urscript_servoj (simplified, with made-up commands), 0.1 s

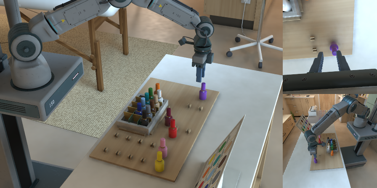R joints -36 63 -15 60 16 58 26, 649 317 126, 0 -1 -100, 10 100 -1, 32. Torso joints 533. Base. Camera 897 -1148 1043, -27 78 -56, 95 31 -3
servoj([-0.6204, 1.1038, -0.2633, 1.0520, 0.2706, 1.0210, 0.4537])
rq_move(180)
set_torso([0.533])
set_base([0.000, 0.000, 0.0000])

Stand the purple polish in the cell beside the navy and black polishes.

servoj([-0.6123, 1.1719, -0.2598, 0.9359, 0.2720, 1.0585, 0.4729])
set_base([0.000, 0.000, 0.0003])
